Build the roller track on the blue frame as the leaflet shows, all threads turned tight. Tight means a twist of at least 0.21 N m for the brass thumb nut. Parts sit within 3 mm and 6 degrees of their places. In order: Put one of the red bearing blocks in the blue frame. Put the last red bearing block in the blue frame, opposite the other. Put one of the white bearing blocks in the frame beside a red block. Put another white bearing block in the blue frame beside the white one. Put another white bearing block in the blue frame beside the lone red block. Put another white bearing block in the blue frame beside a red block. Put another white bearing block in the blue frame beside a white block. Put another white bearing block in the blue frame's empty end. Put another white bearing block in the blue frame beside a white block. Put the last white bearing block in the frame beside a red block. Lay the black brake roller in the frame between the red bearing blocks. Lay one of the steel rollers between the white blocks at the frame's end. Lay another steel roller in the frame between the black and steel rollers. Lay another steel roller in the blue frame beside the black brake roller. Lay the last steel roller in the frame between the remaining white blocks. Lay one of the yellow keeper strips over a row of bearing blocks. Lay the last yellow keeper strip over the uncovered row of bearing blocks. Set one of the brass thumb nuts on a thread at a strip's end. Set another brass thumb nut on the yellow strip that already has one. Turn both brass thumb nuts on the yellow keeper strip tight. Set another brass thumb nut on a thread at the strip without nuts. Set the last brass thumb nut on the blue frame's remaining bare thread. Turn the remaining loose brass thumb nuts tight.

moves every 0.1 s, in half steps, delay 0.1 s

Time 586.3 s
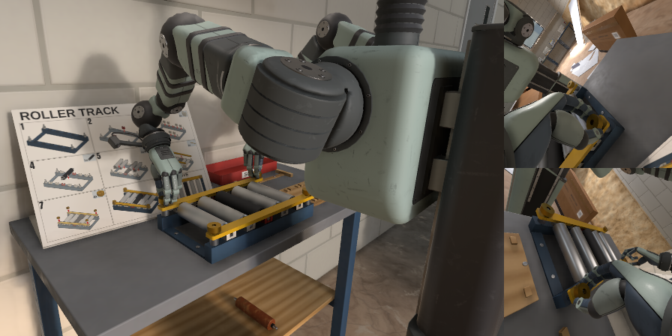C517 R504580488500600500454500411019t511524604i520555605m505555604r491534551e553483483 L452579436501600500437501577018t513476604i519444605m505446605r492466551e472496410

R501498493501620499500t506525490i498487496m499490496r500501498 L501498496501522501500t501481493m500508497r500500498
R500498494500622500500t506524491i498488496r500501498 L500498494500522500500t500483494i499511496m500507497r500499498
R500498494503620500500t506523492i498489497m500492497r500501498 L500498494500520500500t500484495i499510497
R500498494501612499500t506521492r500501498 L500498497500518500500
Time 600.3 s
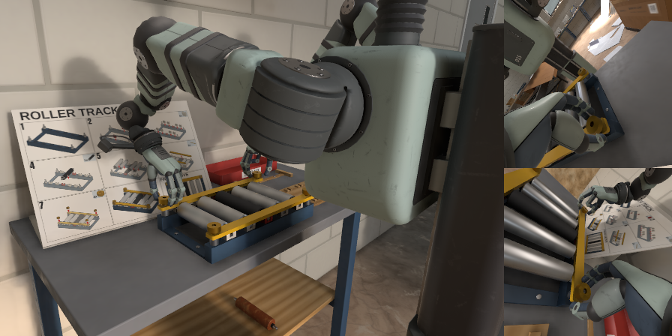C517 R505580488500600500403500477036t512515604i520564605m505564605r491534555e565474482 L451579435500600500413500550036t513485604i520437606m505436605r492466555e463499404

L501500499500502500500t500496500i500505500m500504500
L503500497500504500500t500493500i500507500m500508500
R500498497 L503498497500504500500t500490500i500507500m500505500
L501498496500504500500t500496500i500506500m500505500
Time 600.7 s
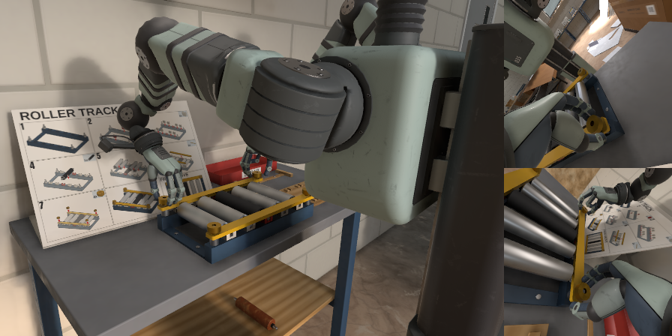C517 R505580488500600500403500477036t513515604i520564605m505564605r491534555e565474482 L451579435500600500414500551026t513481605i520442606m505441606r492466555e464499404

L501498496500508500500t500499499i500502499m500501499
L501498496500514500500t501485495i498508497m500507497r500500499
L503500497500540500500t503471488i498514494m500513494r500500497
L503500497500576500500t504465484i497518493m500516493
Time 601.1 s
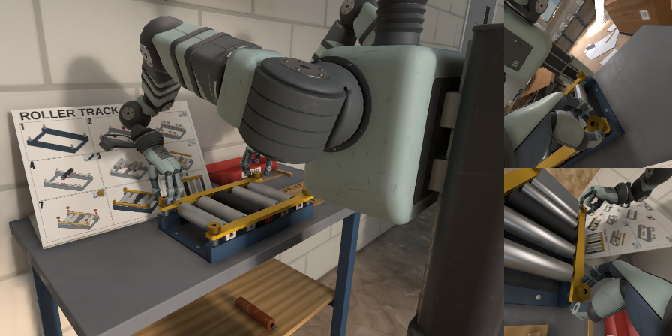C517 R505580488500600500403500477036t513515604i520564605m505564605r491534555e565474482 L451579435500600500419500559020t513478604i520445605m505445604r492466555e468498407

L501498496500598500500i498519493
L501498496500604500500t504466484i497520493m499515493r500500498
L500498494501580499500i497519493r500500498
L500498494501538499500t504469486i496518494m499514494r500500498
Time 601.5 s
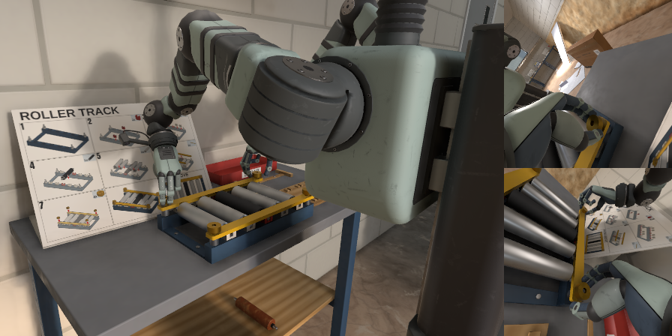C517 R505580488500600500403500477036t513515604i520564605m505564605r491534555e565474482 L452579435500600499467501594018t512477604i521446605m506446604r492466552e480494414

Lt504472488i497516494m499512495r500500498
Lt503475490i498514495m500510496r500500498
Lt503479493i498511496m500508497
L501498496500500500500t501490498i499506499m500504499
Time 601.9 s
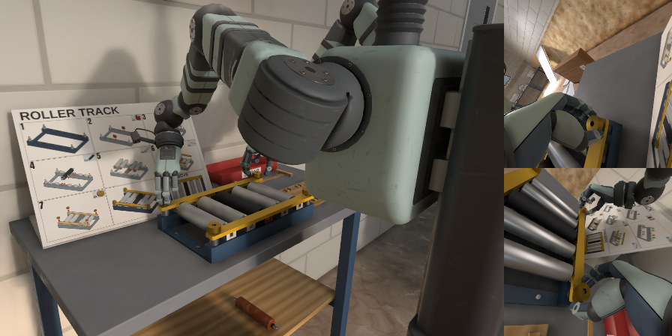C517 R505580488500600500403500477036t513515604i520564605m505564605r491534555e565474482 L452579435501600500484500599018t512477604i520446605m505446604r492466549e484492415

L500498497500502500500t500499500i500501500m500501500r500500501
L500500497500500500500t500500499i500499500m500499500
L500500497501492501500
L500500497501462501500t500500499i500499499m500499499
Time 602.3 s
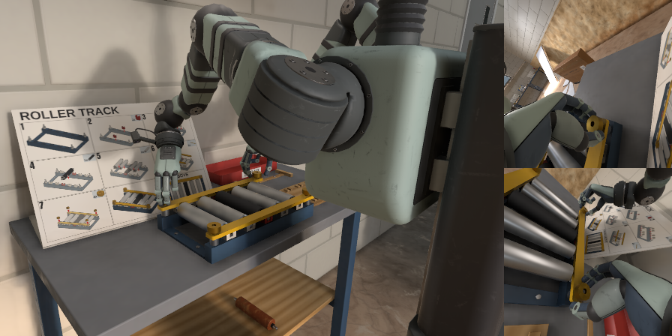C517 R505579488500600500403500477036t513515604i520564605m505564605r491534555e565474482 L452579435500600500482500598022t512480604i520444606m505445605r492466550e484492415

L500500497500420500500t500501500i500499500m500499500
L500500497500394500500t500505500i500495500m500495500r500500501
L500500497500386500500t500507501i500491500m500491500r500500503e404528446
L501498496500414500500t500505501m500491500r500500504
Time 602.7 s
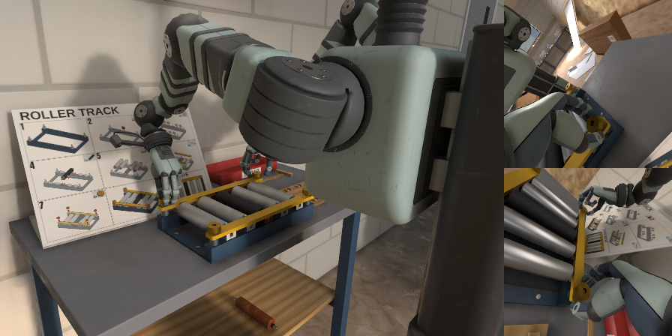C517 R505580488500600500403500477036t513515604i520564605m505564605r491534555e565474482 L452579436500600500424500565031t512483604i520439605m505440605r492466551e468497407

L500496494500458500500i500497500m500496501r500500504
Lt501500500
hold
Lt500499500m500501500r500500501
